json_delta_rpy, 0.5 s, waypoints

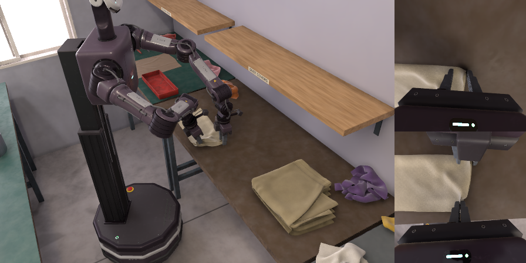R 414 -40 41, 25 19 -95, 50 -86 -4, 2. L 529 -3 13, -5 3 -100, 35 -94 -5, 33. Base. Camera 552 -1492 1176, -8 80 -59, 100 5 -7

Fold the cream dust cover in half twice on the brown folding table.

{"right": {"position": {"x": 0.0, "y": 0.1, "z": 0.2}, "grip": 0.00}, "left": {"position": {"x": -2.6, "y": 6.8, "z": -2.1}, "rotation": {"roll": 0.5, "pitch": 0.3, "yaw": 0.2}, "grip": 0.21}, "base": {"forward": -0.1, "left": 0.2, "turn_left": 0.0}}
